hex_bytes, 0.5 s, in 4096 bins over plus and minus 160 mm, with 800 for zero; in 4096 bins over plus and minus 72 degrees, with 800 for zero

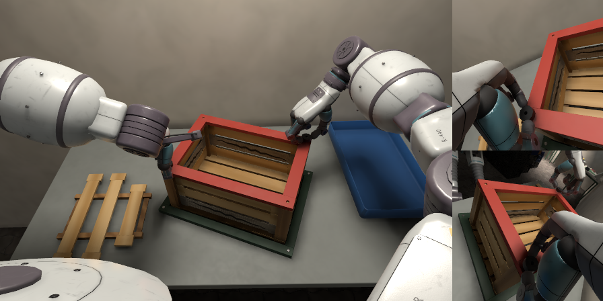R 211 579 614, 1 100 -1, -95 1 -31, 15, tips 23 32 133, 26 81 136, 9 55 80. L -183 575 521, -1 100 -1, 28 -1 -96, 15, tips 24 -32 134, 26 -80 136, 9 -56 78. Base. Camera 764, -2 71 71, 100 3 0

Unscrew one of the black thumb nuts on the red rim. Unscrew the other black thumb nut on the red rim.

7FF7D77F88047F6D48D4C8077FF7FF8018407F98007FA8A08217EE7F17F87FCD58D4A7FF7F27FE7F17CA80380080D8AD800800800
